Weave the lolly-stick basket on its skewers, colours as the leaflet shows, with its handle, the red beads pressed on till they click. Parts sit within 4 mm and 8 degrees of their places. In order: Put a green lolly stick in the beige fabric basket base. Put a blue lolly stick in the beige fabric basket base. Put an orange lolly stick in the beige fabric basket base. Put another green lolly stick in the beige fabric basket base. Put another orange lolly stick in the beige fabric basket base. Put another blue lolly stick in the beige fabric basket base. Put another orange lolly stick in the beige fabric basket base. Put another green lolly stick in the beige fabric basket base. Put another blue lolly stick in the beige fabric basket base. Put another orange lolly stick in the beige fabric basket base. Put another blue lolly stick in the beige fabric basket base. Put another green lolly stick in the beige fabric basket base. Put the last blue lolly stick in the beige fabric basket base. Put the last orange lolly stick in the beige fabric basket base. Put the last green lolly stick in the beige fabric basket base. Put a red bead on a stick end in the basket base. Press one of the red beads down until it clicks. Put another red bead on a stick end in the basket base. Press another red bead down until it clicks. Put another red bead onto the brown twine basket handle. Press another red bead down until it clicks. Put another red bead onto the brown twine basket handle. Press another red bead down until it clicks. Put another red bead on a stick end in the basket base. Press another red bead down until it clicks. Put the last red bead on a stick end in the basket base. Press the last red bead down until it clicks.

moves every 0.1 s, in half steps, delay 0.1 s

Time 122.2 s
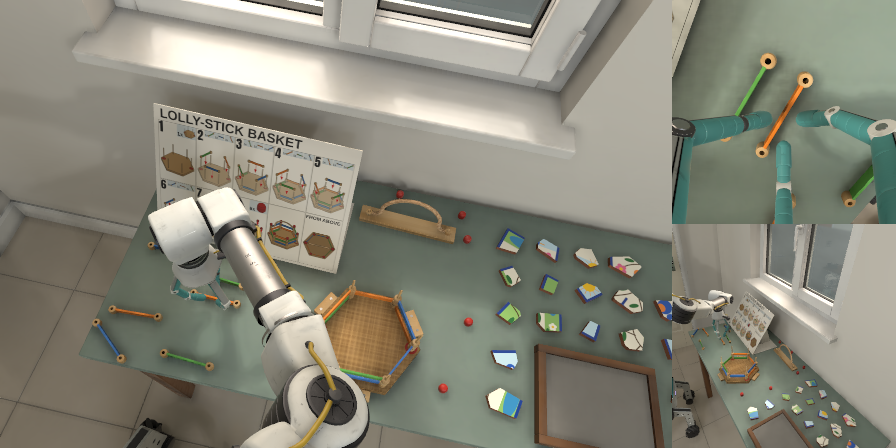C562 R449735330500600500476500403027t500480699i517510699m483510699e501641261

R498530499
R498536499t500504500i497498500m504498500
R498530499t500504500i497498500m504498500
R498520499t500504500i497498500m504498500
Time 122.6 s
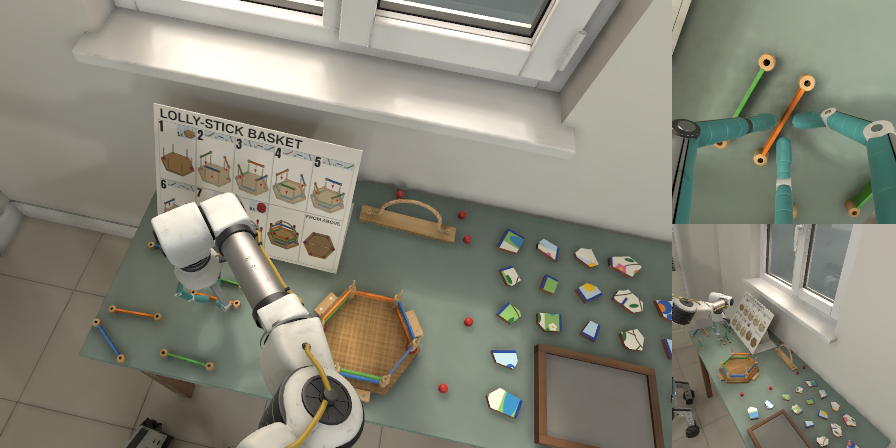C562 R450740331500600500476500403016t500486699i513508699m488507699e499643260

R496512499500498500500t500504500i497498500m504498500
Rt500504500i497498500m504497500
R498502499t500504500i497498500m504497500
R498502499t500499500i497498500m500499500
